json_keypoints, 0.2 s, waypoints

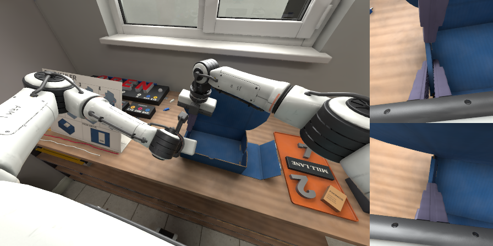R 510 125 865, 1 16 -99, 0 -99 -16, 0. L 463 131 818, 63 1 -78, 1 -100 -1, 10. Base. Camera 142 24 1276, 67 22 -71, 32 -95 0
{"right": {"points": [509.7, 105.0, 982.9, 510.5, 134.6, 866.2, 510.5, 114.9, 862.9]}, "left": {"points": [387.4, 130.0, 911.2, 462.8, 116.2, 817.6, 462.6, 145.9, 817.8]}, "base": [0.0, 0.0, 0.000]}

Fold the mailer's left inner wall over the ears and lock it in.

{"right": {"points": [510.5, 106.5, 959.2, 511.0, 133.5, 841.8, 511.1, 113.7, 839.0]}, "left": {"points": [388.7, 131.2, 897.2, 462.8, 116.8, 802.8, 462.8, 145.6, 802.8]}, "base": [0.2, 0.0, 0.000]}
